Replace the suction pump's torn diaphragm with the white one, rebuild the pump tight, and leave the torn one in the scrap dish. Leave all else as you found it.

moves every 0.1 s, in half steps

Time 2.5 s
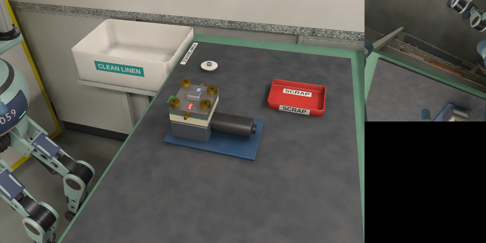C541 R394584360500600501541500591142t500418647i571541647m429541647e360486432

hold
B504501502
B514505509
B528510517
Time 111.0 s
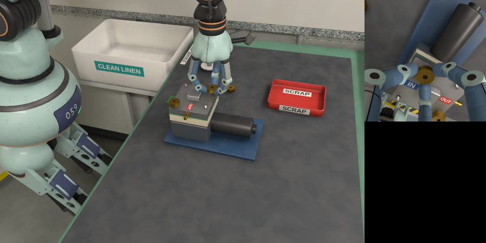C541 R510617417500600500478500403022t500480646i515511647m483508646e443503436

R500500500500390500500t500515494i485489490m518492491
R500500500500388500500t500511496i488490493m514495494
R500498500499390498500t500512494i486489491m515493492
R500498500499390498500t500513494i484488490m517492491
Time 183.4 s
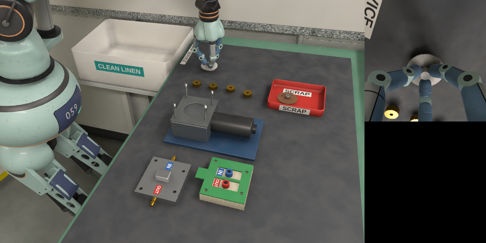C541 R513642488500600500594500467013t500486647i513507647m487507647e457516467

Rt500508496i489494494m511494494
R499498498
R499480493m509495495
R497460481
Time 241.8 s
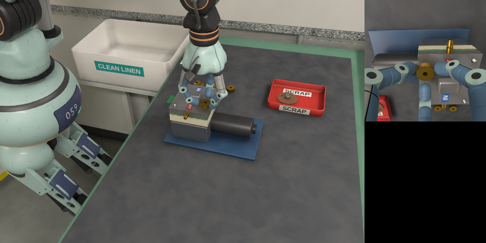C541 R505616403500600500429500571030t500476647i520512647m480511647e441502430

R500512500500438500500
R500506500500478500500
R500500500
R500498500500500500500
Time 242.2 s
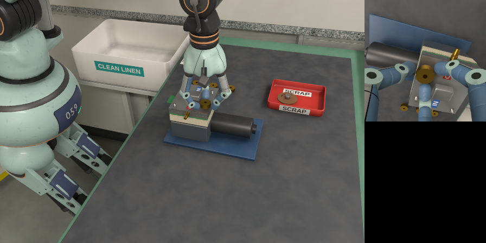C541 R505617403500600500417500556030t500476647i520512647m480511647e441503430

Rt500505500i496498500m504498500
R500500500
R500500500500502500500t500505500i496498500m504498500
R500500500500504500500t500505500i496497500m505497500
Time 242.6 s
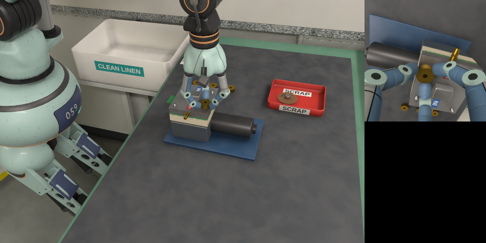C541 R505617403500600500418500557023t500481647i517510647m483510647e441503430

R500500500500512500500t500501500i499499500m501500500
R500500500500550500500t500507497i492495496m508495496
R500502500500590500500t500513494i484491491m515491491
R500502500500608500500t500517491i479489487m520487487
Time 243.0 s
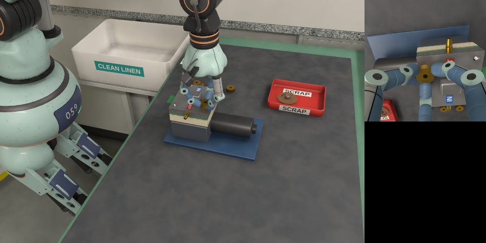C541 R505617403500600500452500588019t500482647i516508646m485510646e441503430

R500500500500610500500i480490488
R500500500500610500500
R500500500502610499500m518487488
R500500500502610499500
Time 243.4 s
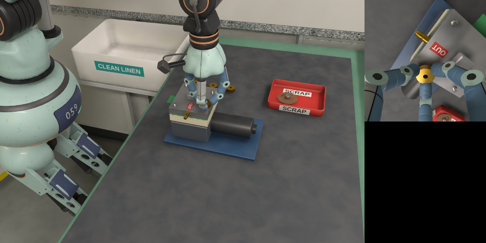C541 R505617403500600500532500595019t500483646i515508646m485510646e441503430

R500498500500610500500
R500500500500612500500
R500500500500610500500
R500498500502610499500
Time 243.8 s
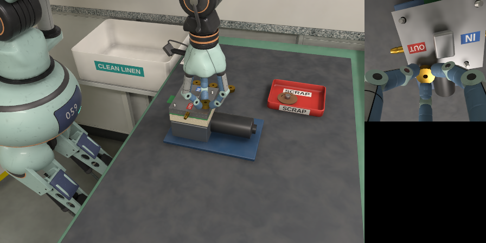C541 R505617403500600500592500540019t500483646i515508646m485509646e441503430

R500500500502610499500
R500500500500610500500
R500498500501612502500
R500500500502612499500i480491488
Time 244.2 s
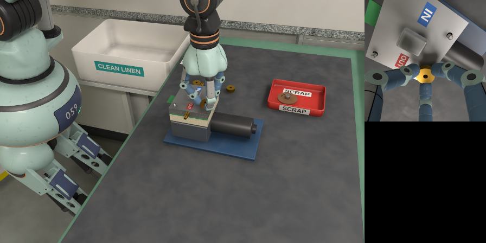C541 R505617403499600500595501468019t500483646i515508646m485509646e441503430

R500500500502608499500
R500498500500608500500
R500500500500610500500
R500500500500610500500
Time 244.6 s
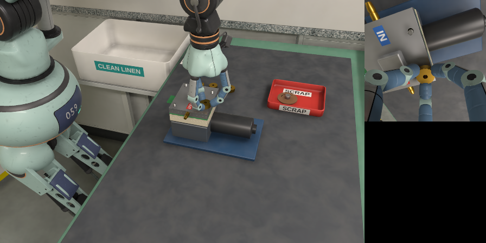C541 R505617403500600500540500408019t500483646i515509646m485509646e441503430

R499498498500608500500
R499498498500610500500
R499500498502612499500
R499500498502610499500
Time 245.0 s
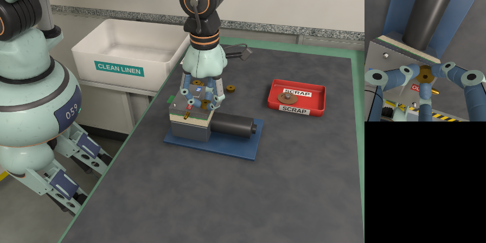C541 R505618403500600501450501413019t500483646i515509646m485509646e441503430

R500498500500608500500
R500500500500610500500
R498500501500610500500
R498498501500610500500
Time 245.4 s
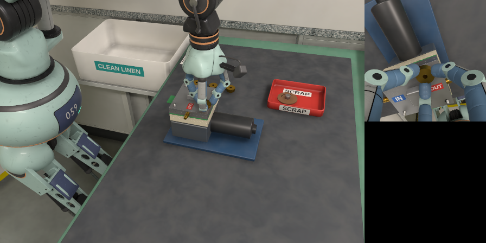C541 R505618403500600500402500478019t500483646i515509646m485509646e441503430

R500498500500604500500
R500500500500564500500
R500500500500524500500
hold
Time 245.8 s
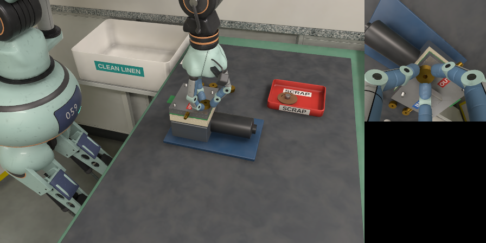C541 R505618403500600500402500518019t500483646i515509646m485509646e441503430

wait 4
R500500500
hold
hold
R500496500500498500500t500508496i490495495m509493495
R500490500500488500500t500501500i499500500m501500500
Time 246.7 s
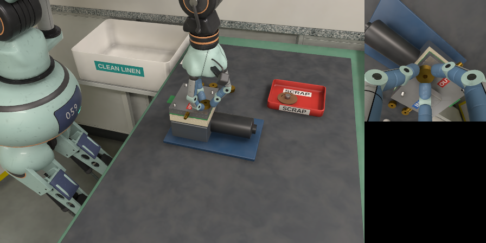C541 R505617403500600500401500515020t500482646i515509646m484509646e441503430

R500488500500450500500t500498500i502501500m498501500
R500486500500412500500t500496500i503502500m497502500
R498492501498394501500
R500498500498392501500t500496500i503501500
